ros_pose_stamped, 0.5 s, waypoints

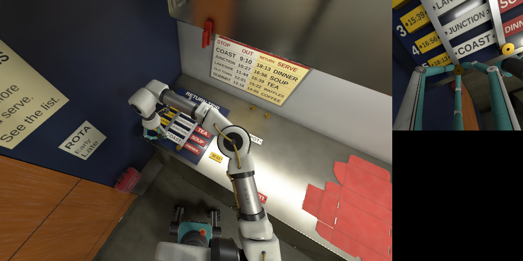R 553 240 46, 0 0 -100, -99 -17 0, 20, tips 0 -15 198, 17 7 199, -12 9 199. Base. Camera 217 7 819, 45 5 -89, 10 -99 0
pose: {position: {x: 0.5533, y: 0.2404, z: 0.0464}, orientation: {x: 0.764, y: -0.645, z: 0.000, w: 0.001}}
gripper: {position: 0.0196}
thumb: {thumb_x: 0.0000, thumb_y: -0.0149, thumb_z: 0.1977}
index: {index_x: 0.0175, index_y: 0.0067, index_z: 0.1990}
middle: {middle_x: -0.0120, middle_y: 0.0090, middle_z: 0.1988}
base: {forward: 0.0000, left: 0.0000, turn_left: 0.000}

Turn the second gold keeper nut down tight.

pose: {position: {x: 0.5529, y: 0.2390, z: 0.0463}, orientation: {x: 0.717, y: -0.697, z: 0.000, w: 0.000}}
gripper: {position: 0.0269}
thumb: {thumb_x: 0.0010, thumb_y: 0.0091, thumb_z: 0.1886}
index: {index_x: -0.0266, index_y: -0.0022, index_z: 0.1795}
middle: {middle_x: 0.0170, middle_y: -0.0160, middle_z: 0.1828}
